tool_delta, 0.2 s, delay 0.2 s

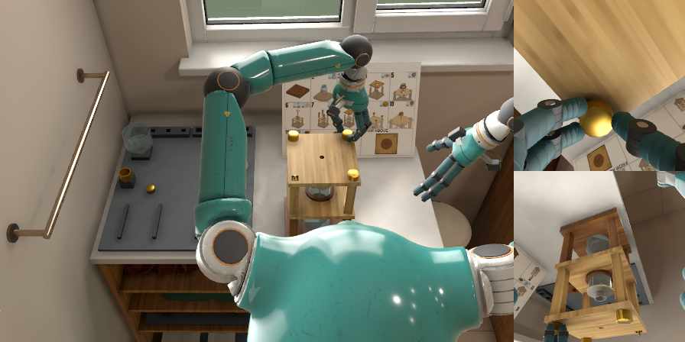R 355 839 764, -51 84 19, -35 0 -94, 126, tips 0 -75 146, 12 74 147, -12 74 147. L 194 863 922, 2 100 1, -75 1 66, 19, tips 0 18 145, 12 -17 146, -12 -19 147. Base. Camera 1971, -3 74 68, 100 4 0

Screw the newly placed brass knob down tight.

R500500500 L498501500502501602485t500487495i500511496m500511496 B500500500
